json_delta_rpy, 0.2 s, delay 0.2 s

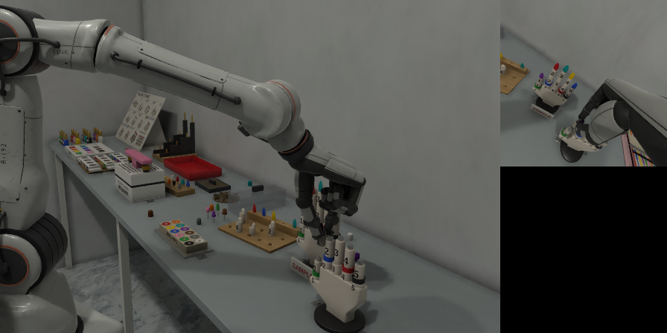R 433 -413 169, 6 -3 -100, 88 -47 6, 0, tips 20 51 176, 23 80 178, 9 64 89, -15 61 79, -31 59 72. Base. Camera -328 -705 508, 82 50 -26, 53 -85 2

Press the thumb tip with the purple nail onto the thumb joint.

{"arm": {"position": {"x": -0.7, "y": 0.6, "z": -8.9}, "rotation": {"roll": 0.1, "pitch": -0.2, "yaw": 0.0}}}
